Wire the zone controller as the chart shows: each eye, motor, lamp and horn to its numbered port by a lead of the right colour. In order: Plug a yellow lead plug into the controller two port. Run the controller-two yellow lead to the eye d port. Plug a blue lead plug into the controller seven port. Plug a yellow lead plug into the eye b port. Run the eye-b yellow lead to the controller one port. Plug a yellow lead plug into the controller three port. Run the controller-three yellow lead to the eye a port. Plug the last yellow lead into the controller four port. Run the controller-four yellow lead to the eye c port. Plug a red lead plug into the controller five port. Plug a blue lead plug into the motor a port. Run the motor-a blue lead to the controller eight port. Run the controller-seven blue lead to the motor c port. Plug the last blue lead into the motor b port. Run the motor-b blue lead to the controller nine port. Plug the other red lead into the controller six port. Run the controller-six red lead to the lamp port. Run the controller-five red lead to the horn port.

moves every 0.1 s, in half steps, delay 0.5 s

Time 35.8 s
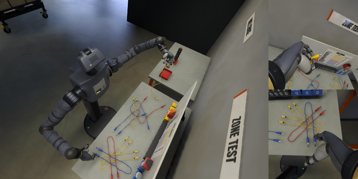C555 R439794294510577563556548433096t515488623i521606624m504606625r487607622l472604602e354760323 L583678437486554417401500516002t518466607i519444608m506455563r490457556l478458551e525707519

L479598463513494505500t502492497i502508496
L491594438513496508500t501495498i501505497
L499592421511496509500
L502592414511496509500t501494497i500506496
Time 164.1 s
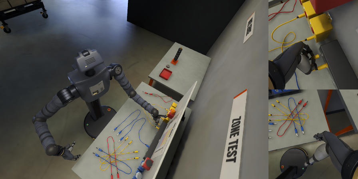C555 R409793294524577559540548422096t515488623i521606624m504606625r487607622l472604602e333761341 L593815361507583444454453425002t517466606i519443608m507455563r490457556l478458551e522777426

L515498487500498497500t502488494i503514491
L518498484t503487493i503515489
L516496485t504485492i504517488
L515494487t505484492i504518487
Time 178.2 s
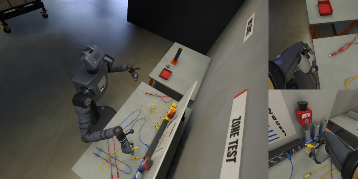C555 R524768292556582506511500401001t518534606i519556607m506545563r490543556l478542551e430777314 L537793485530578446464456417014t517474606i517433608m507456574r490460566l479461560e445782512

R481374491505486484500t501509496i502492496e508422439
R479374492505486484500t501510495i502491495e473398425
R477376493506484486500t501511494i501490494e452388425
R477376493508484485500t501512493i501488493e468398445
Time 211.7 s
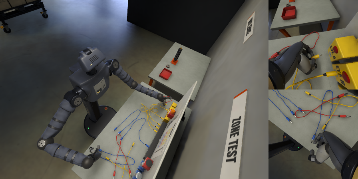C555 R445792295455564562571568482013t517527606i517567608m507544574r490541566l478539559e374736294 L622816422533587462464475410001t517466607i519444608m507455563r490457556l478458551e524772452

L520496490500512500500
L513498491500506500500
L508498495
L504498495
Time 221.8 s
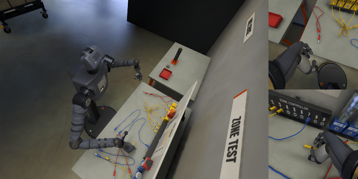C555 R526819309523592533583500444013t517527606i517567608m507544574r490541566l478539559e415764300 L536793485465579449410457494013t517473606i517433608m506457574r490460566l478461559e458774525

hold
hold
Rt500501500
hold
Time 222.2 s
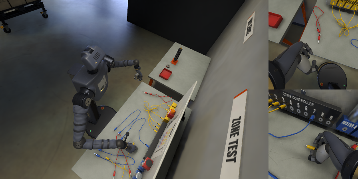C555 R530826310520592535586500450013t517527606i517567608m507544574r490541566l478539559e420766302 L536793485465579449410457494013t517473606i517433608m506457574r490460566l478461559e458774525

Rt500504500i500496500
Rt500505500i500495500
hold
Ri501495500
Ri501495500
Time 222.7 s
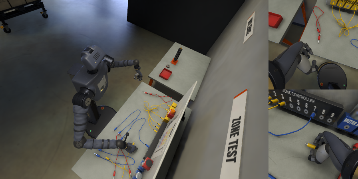C555 R530829311520592535586500449013t517527606i517567608m507544574r490541566l478539559e420767303 L536793485465579449410457494013t517473606i517433608m506457574r490460566l478461559e458774525

Rt500501500i501495500
Rt500502500i500495500
Ri499500500
Rt500503498i500497498m500500499r500500499l501500499
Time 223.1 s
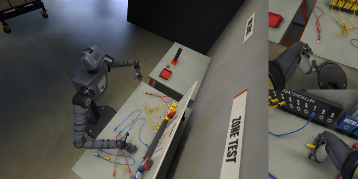C555 R530829310520592535586500449006t517532606i518563608m507544574r490541566l478539559e420767303 L536793485465579449410457494013t517473606i517433608m506457574r490460566l478461559e458774525

R500502500500498500500t501507496i502493495m500500497r500500497l501501498
Rt501510494i502489493l501501497
Rt501509495i502490494m500500497r500500497
Rt501510496i502489495m500500497r500500497l501500498
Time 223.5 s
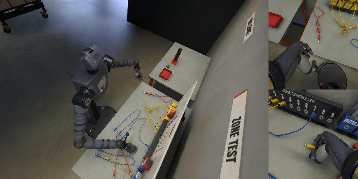C555 R530829311520592535586500449003t517533606i518558608m507544574r490541566l478539559e420767303 L536793485465579449410457494013t517473606i517433608m506457574r490460566l478461559e458774525

Rm500500497l500500498
Rm500500497r500500497l500500498
R500500500t501510495m500500497l500500498
R500494500m500500497r500501497l500501498
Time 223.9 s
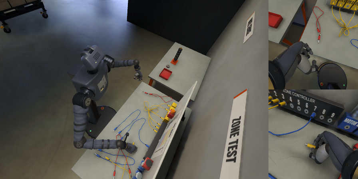C555 R530829311520592535587500450001t518535605i519557607m507544571r490541563l479540557e420767302 L536793485465579449410457494013t517473606i517433608m506457574r490460566l478461559e458774525

R501484502
R504470507m500500497r500501497l500501498
R507458515502500499500
R514446531
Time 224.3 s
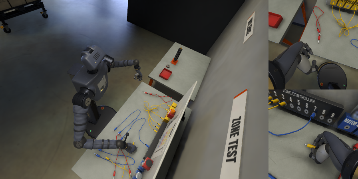C555 R530829310520592535587500450001t517534606i519556607m507544568r490540560l479540554e420767302 L536793485465579449410457494013t517473606i517433608m506457574r490460566l478461559e458774525

R523438547503498497500m500501499r500501499l500501499
R533434565505496496500
R536432575505496496500e538510509
R537430577508496498500e543508512
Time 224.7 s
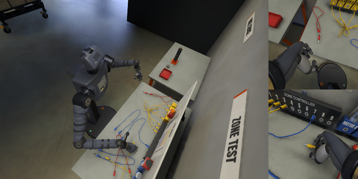C555 R530824311520591535587500450001t517534606i519556608m507544564r490541557l478541552e420766302 L536793485465579449410457494013t517473606i517433608m506457574r490460566l478461559e458774525

R534424569508496498500e543506512
R526416557507496496500e542500506
R520408544509496495500e537492497
R514398531511496495500
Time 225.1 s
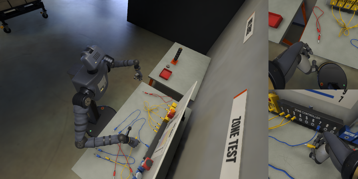C555 R536811323521590538587500451001t517534606i519556608m507545563r490542556l478542551e423767302 L536793485465579449410457494013t517473606i517433608m506457574r490460566l478461559e458774525

R511392522511496494500
R508390518511496494500
R508388520511496496500
R510390520511496496500
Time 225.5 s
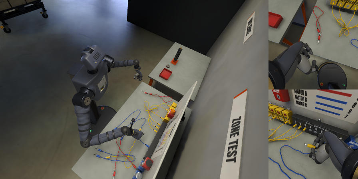C555 R542794336523587543589500454001t517534606i519556608m507545563r490542556l478542551e432768304 L536793485465579449410457494013t517473606i517433608m506457574r490460566l478461559e458774525

R510390520511496494500
R507388517511496494500
R504386511511496494500
R497382505513496494500
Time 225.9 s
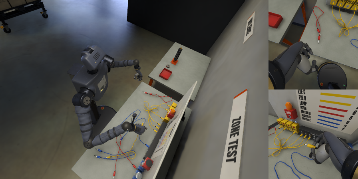C555 R545771342525583550590500456001t517534606i519556608m507545563r490542556l478542551e439764302 L536793485465579449410457494013t517473606i517433608m506457574r490460566l478461559e458774525

R491380499515496495500
R487376492515494495500
R483374486515494493500
R481372485517496493500
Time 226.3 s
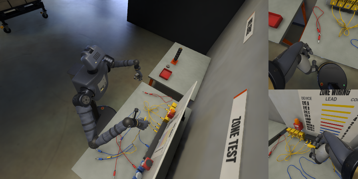C555 R547747346527577557591500458001t517534606i519556608m507545563r490542556l478542551e450758301 L536793485465579449410457494013t517473606i517433608m506457574r490460566l478461559e458774525

R481374485517496493500
R481374485517494493500
R481374485517494495500
R481372485517496495500
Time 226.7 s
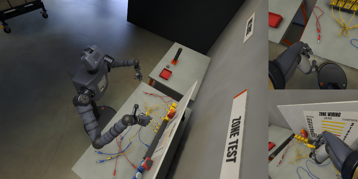C555 R545721345528570566592500461001t517534606i519556608m507545563r490542556l478542551e458749299 L536793485465579449410457494013t517473606i517433608m506457574r490460566l478461559e458774525

R481374485517496495500
R481380485515496493500
R483386486515496493500
R484392488515496495500
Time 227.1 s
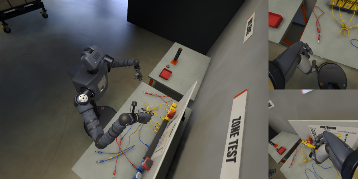C555 R541693342529560575594500465001t517534606i519556608m507545563r490542556l478542551e465736298 L536793485465579449410457494013t517473606i517433608m506457574r490460566l478461559e458774525

R486398488513496496500
R486400488513496496500
R484402488513496496500
R484404488513498496500
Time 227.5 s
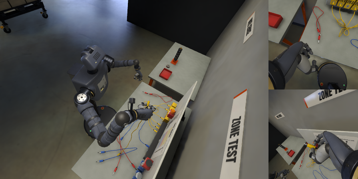C555 R537667339528550582595500468001t517534606i519556608m507545563r490542556l478542551e472721298 L536793485465579449410457494013t517473606i517433608m506457574r490460566l478461559e458774525

R486404490513498496500
R486404490511498496500
R484404490511496496500
R484404490513498496500
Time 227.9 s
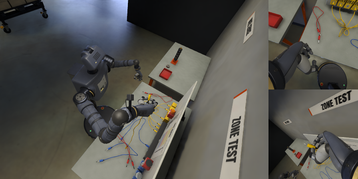C555 R533644337527540588596500471001t517534606i519556608m507545563r490542556l478542551e475705300 L536793485465579449410457494013t517473606i517433608m506457574r490460566l478461559e458774525

R486404490513498496500
R486414490511498496500
R487428492510498497500
R491448492508500498500
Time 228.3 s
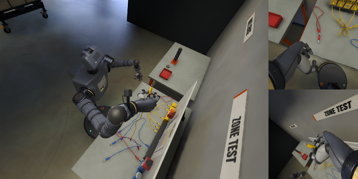C555 R530623335525531592596500473001t517534606i519556608m507545563r490542556l478542551e476689305 L536793485465579449410457494013t517473606i517433608m506457574r490460566l478461559e458774525

R496466495506500498500
R499484498
hold
hold
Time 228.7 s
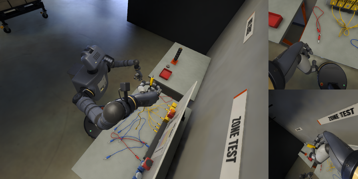C555 R527604333523523595597500476001t517534606i519556608m507545563r490542556l478542551e472671311 L536793485465579449410457494013t517473606i517433608m506457574r490460566l478461559e458774525

hold
hold
hold
hold
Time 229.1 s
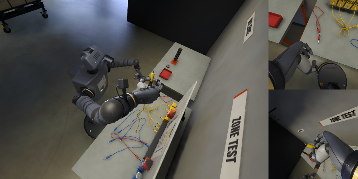C555 R526598332523519595597500476001t517534606i519556608m507545563r490542556l478542551e468663315 L536793485465579449410457494013t517473606i517433608m506457574r490460566l478461559e458774525

hold
hold
hold
hold
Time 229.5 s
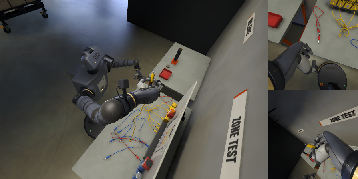C555 R526598332523519595597500476001t517534606i519556608m507545563r490542556l478542551e468663315 L536793485465579449410457494013t517473606i517433608m506457574r490460566l478461559e458774525

hold
hold
hold
hold
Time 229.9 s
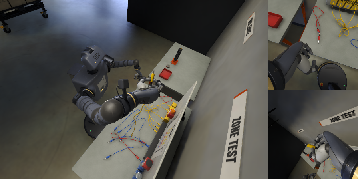C555 R526598332523519595597500476001t517534606i519556608m507545563r490542556l478542551e468663315 L536793485465579449410457494013t517473606i517433608m506457574r490460566l478461559e458774525

hold
hold
hold
hold
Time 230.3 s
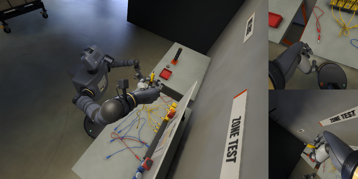C555 R526598332523519595597500476001t517534606i519556608m507545563r490542556l478542551e468663315 L536793485465579449410457494013t517473606i517433608m506457574r490460566l478461559e458774525

hold
hold
hold
hold
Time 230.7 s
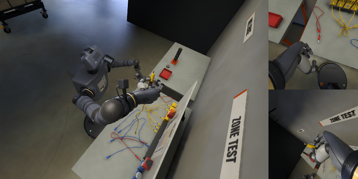C555 R526598332523519595597500476001t517534606i519556608m507545563r490542556l478542551e468663315 L536793485465579449410457494013t517473606i517433608m506457574r490460566l478461559e458774525

hold
hold
hold
hold
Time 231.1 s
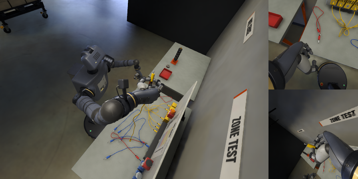C555 R526598332523519595597500476001t517534606i519556608m507545563r490542556l478542551e468663315 L536793485465579449410457494013t517473606i517433608m506457574r490460566l478461559e458774525

hold
hold
hold
hold
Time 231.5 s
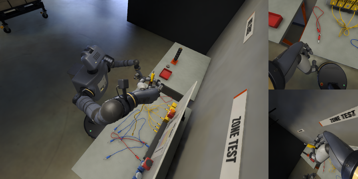C555 R526598332523519595597500476001t517534606i519556608m507545563r490542556l478542551e468663315 L536793485465579449410457494013t517473606i517433608m506457574r490460566l478461559e458774525

hold
hold
hold
hold
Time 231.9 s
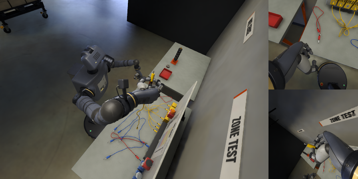C555 R526598332523519595597500476001t517534606i519556608m507545563r490542556l478542551e468663315 L536793485465579449410457494013t517473606i517433608m506457574r490460566l478461559e458774525

hold
hold
hold
hold
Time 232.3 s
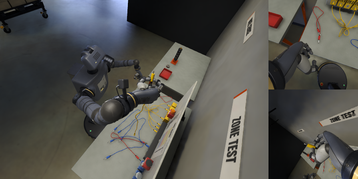C555 R526598332523519595597500476001t517534606i519556608m507545563r490542556l478542551e468663315 L536793485465579449410457494013t517473606i517433608m506457574r490460566l478461559e458774525

hold
hold
hold
hold
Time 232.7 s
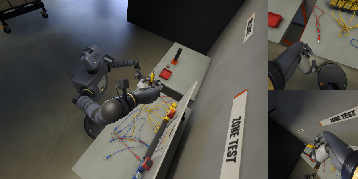C555 R526598332523519595597500476001t517534606i519556608m507545563r490542556l478542551e468663315 L536793485465579449410457494013t517473606i517433608m506457574r490460566l478461559e458774525

hold
hold
hold
hold
